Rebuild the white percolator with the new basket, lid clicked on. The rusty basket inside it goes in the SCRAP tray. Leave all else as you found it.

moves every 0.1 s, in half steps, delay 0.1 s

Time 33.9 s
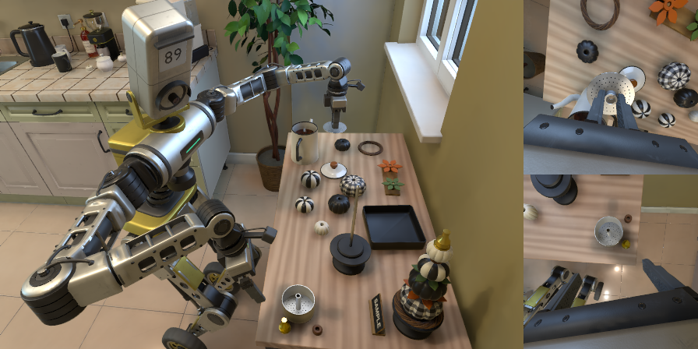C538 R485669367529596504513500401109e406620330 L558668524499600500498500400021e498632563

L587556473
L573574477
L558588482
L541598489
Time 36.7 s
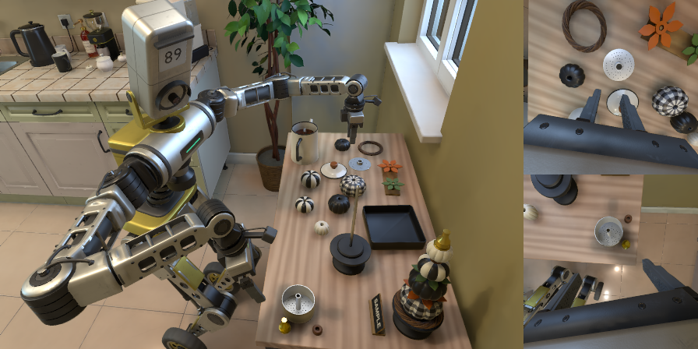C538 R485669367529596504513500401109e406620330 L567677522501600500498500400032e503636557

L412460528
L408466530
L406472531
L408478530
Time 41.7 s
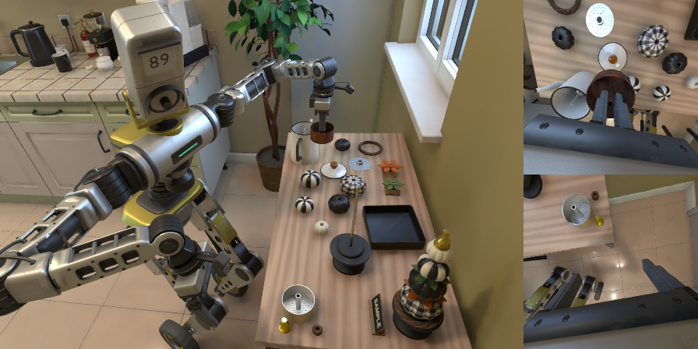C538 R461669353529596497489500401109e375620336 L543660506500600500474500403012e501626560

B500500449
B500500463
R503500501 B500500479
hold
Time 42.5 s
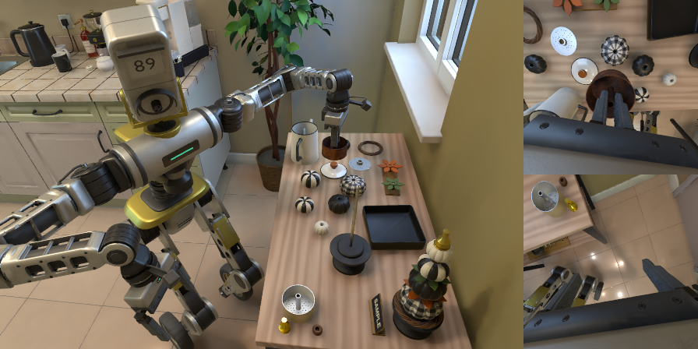C538 R443669347529596492473500404109e355620345 L548660484500600500458500409012e516626544

L500500500
hold
hold
L507504490
L514510478
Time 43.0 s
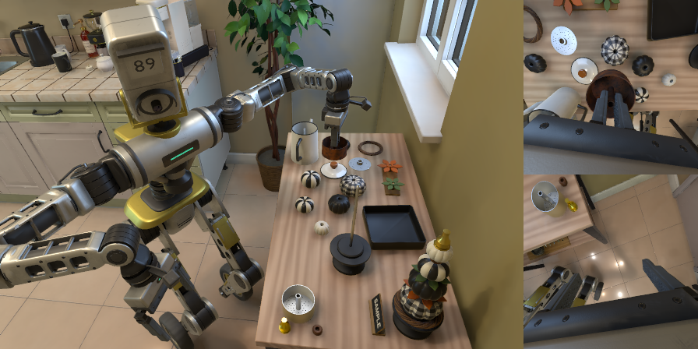C538 R443669347529596492473500404109e355620345 L549660483500600500459500409012e517627544

L526520461500502500500
L536528445500504500500
L545534430500504500500
L548538424499504498500
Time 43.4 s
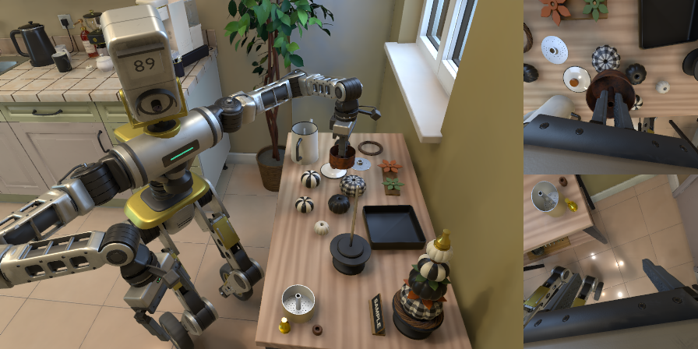C538 R443669347529596492473500404109e355620345 L556665472499600500457500410012e525631534

L549538422499504498500
L549538422499504498500
L549538422500504500500
L550538423500504500500
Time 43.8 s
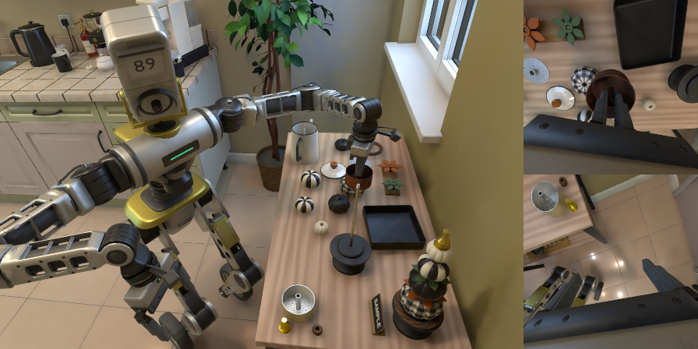C538 R443669347529596492473500404109e355620345 L567674455499600500454500411012e534636516

L552538423499504498500e523512416
L552538423499504498500
L548534429499504498500
L541530437499504498500
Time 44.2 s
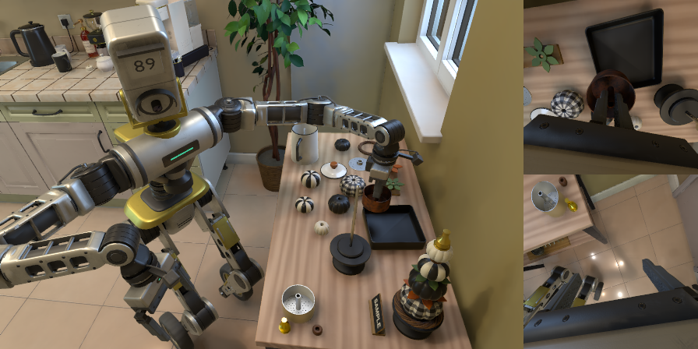C538 R443669347529596492473500404109e355620345 L577682439499600501452500412012e538639497

L530520455
L518512472499502498500
L510504489
L505500496
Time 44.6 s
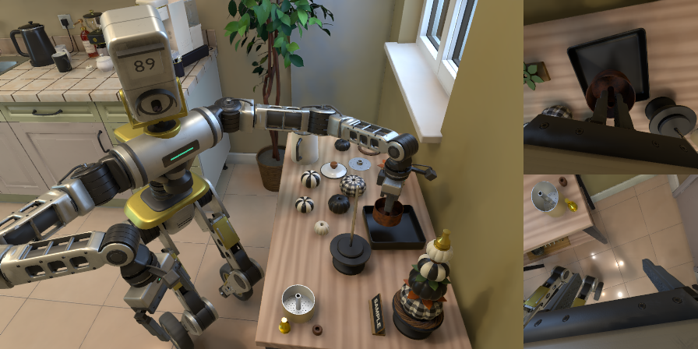C538 R443669347529596492473500404109e355620345 L582685432500600500450500413012e538640488

hold
L500500500
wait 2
L500512500
L500528500
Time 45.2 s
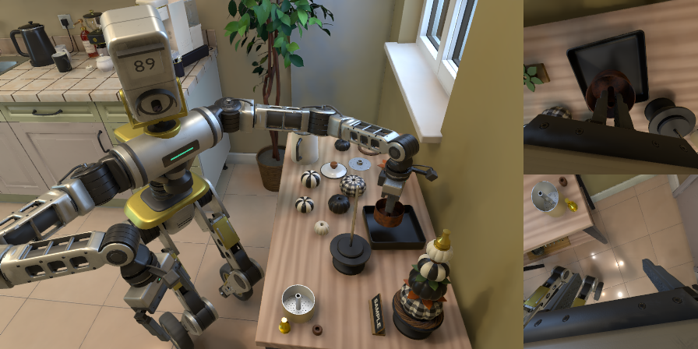C538 R443669347529596492473500404109e355620345 L582686432500600500450500413012e538640488

L500544500
L500552500
L500544500
L500526500
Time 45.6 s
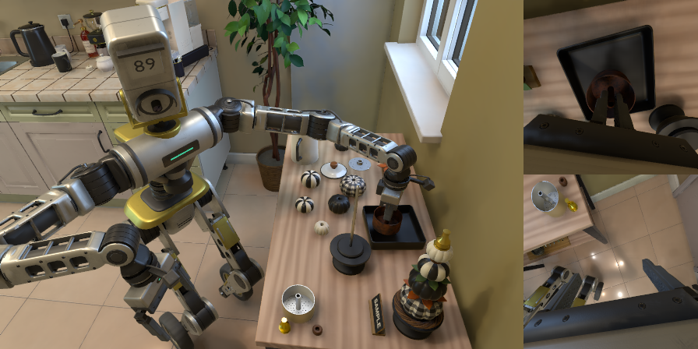C538 R443669347529596492473500404109e355620345 L582696432500600500450500413012e537644488

L500510500
L500504500500500500515
hold
hold
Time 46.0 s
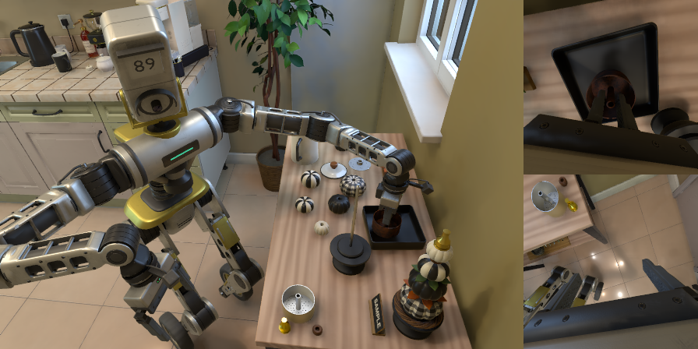C538 R443669347529596492473500404109e355620345 L582697432500600500450500413027e537645488

hold
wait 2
L500486500
L500470500
L495452503500502500500
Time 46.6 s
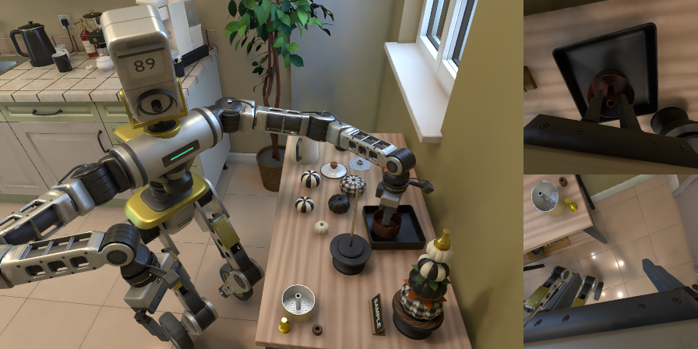C538 R443669347529596492473500404109e355620345 L582694432500600500450500413027e537644488

L485440505500506500500
L461442512500510500500e504478536
L436454519500512500500e501484555
L414472525500512500500
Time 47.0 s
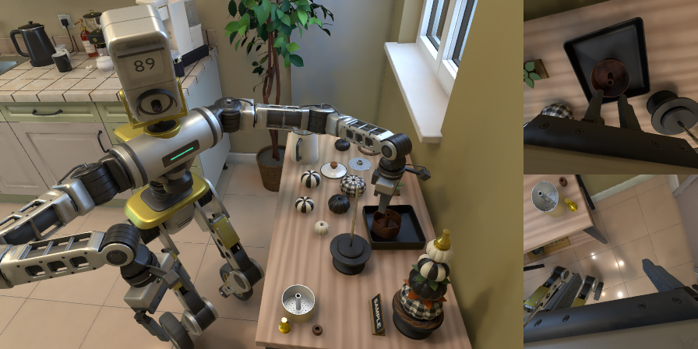C538 R443669347529596492473500404109e355620345 L574683434500600500445500417027e538640495

L403490528501510502500
L397500526501510502500
L395506521501510502503
L394508505501512502500
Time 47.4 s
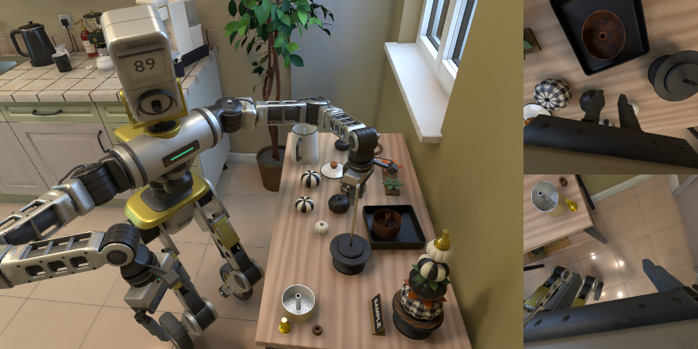C538 R443669347529596492473500404109e355621345 L552682439501600500438501421030e536641508

L396510489501512502500
L400510470501512502500
L405510452499512503500e507514455
L415508436499512503500e509512430
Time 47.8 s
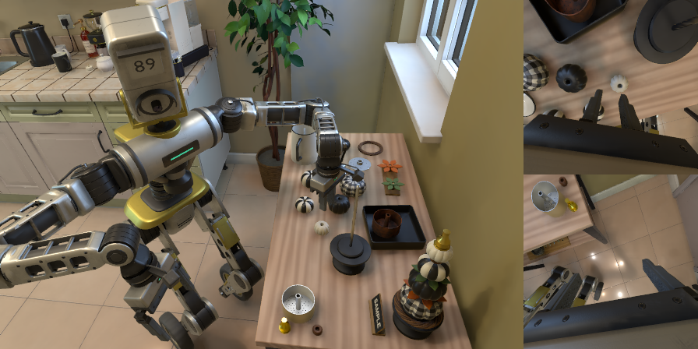C538 R443669347529596492473500404109e355620345 L531684434500600500431500427030e536643504

L426508427500510500500
L435508418500510500500
L443508412498512501500e498496402
L454506407500512500500e493486400
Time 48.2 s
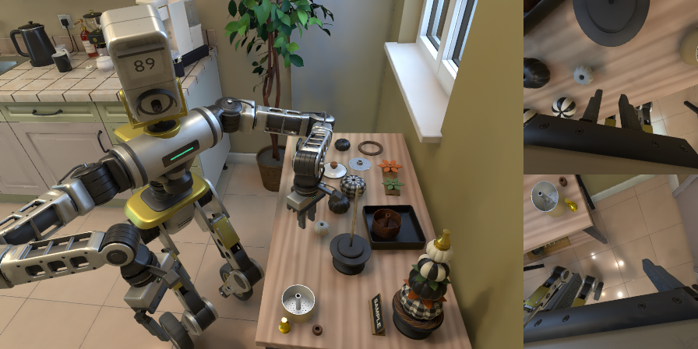C538 R443669347528596492473500404109e355620345 L516685417500600500426500433030e536645484

L467506401500510500500e484492399
L476506396498510501500
L484506395498512501500
L490506394500512500500
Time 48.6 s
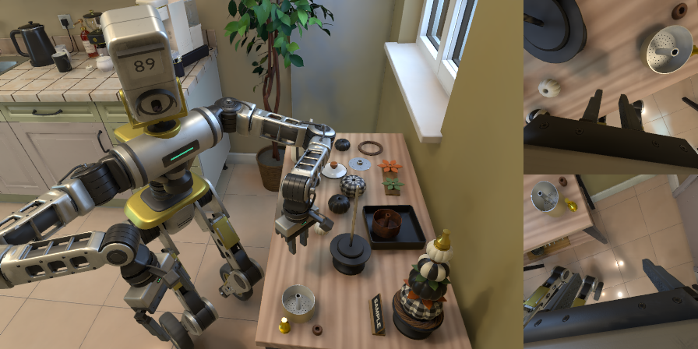C538 R443669347529596492473500404109e355620345 L511686397500600500421500438030e533644467

L495506394498510501500
L495506401497510499500
L497506413497510499500
L498502435
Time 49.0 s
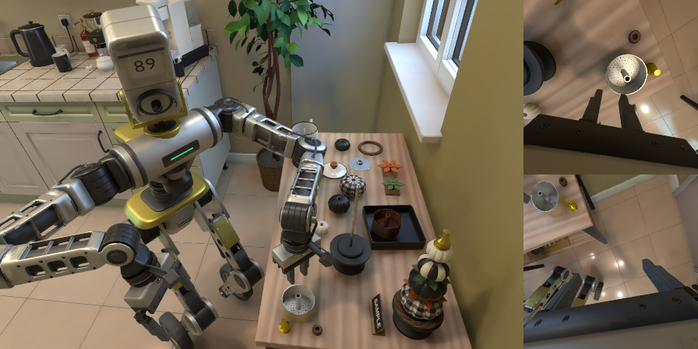C538 R443669347529596492473500404109e355620345 L508688373500600500416500446030e520641444

L501502460500504500500
L502502481
hold
hold
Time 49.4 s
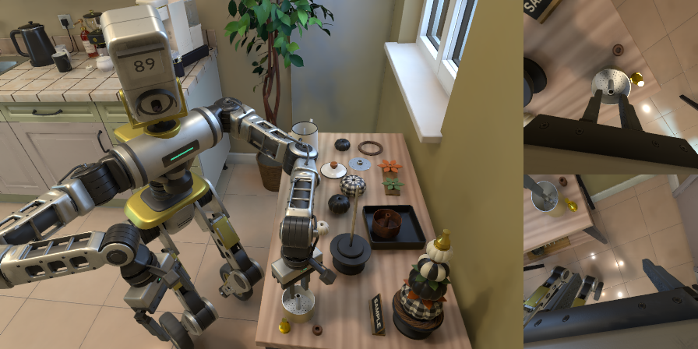C538 R443669347529596492473500404109e355620345 L508688368500600501415500447030e516640439

hold
hold
L502508499
L502520499498500501497
L502534499
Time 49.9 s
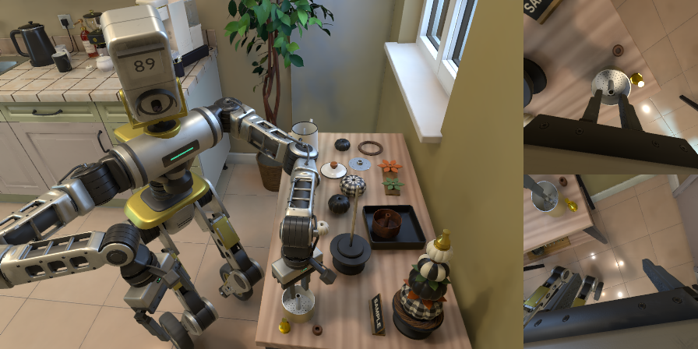C538 R443669347529596492473500404109e355620345 L509689368500600500415500447030e516641439

L502544499
L499538498
L500524500
L500512500
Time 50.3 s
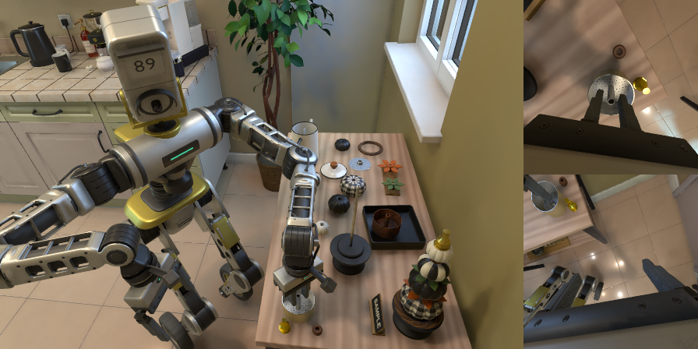C538 R443669347529596492473500404109e355620345 L509697368500600500415500447027e516645440

hold
hold
L500498500500500500473
hold
